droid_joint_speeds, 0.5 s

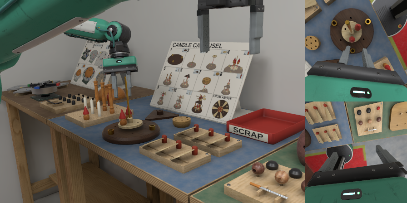R joints 141 71 -124 104 -72 100 -150, 498 -456 304, 0 0 -100, 0 -100 0, 110. L joints 101 28 -106 96 -66 70 109, 564 41 126, -17 -25 -95, -74 67 -5, 34. Torso joints 652. Base. Camera -12 -865 362, 59 77 -24, 78 -62 -6

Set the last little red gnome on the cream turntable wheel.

[0.00, 0.00, 0.00, 0.00, 0.00, 0.00, 0.00, 0.00, 0.10, 0.09, 0.04, 0.27, -0.31, 0.34, -1.54, 0.69, 0.000, 0.000, 0.000, 0.000]
